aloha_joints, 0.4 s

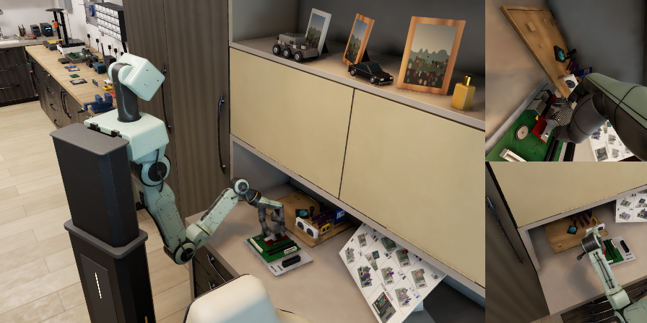R joints 15 7 117 -29 -87 -9, 533 -239 72, -19 -46 -87, 91 -41 1, 35, tips 19 17 149, 19 88 150, 8 54 76, -13 52 67. Torso joints 552. Base. Camera -702 -895 1148, 73 49 -47, 56 -83 1
[0.259, 0.125, 2.047, -0.509, -1.517, -0.162, 0.31, 0.019, 0.017, 0.149, 0.019, 0.088, 0.150, 0.008, 0.054, 0.076, -0.013, 0.052, 0.067, 0.552, 0.000, 0.000, 0.000]

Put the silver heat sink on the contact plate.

[0.255, 0.141, 2.036, -0.531, -1.549, -0.130, 0.18, 0.020, 0.042, 0.145, 0.023, 0.065, 0.145, 0.008, 0.054, 0.076, -0.013, 0.052, 0.067, 0.552, 0.000, 0.000, 0.000]
